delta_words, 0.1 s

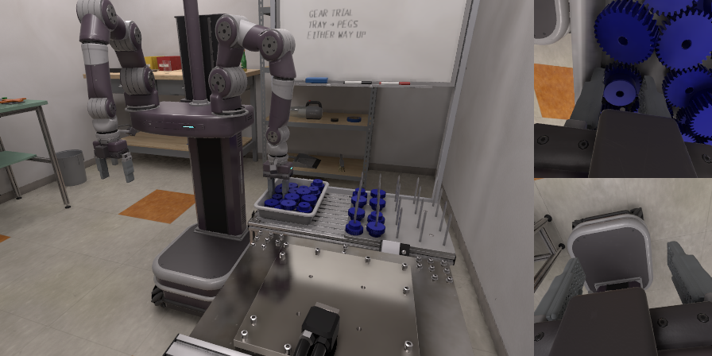R -504 393 974, 0 100 0, -94 0 33, 94. L 31 501 1033, 1 100 0, 93 -1 -38, 41. Base. Camera 524, -1 39 92, 100 2 0

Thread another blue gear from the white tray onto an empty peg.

R right 0 tipaway 0 L left 1 down 1 tipaway 0 close 16 B500500500
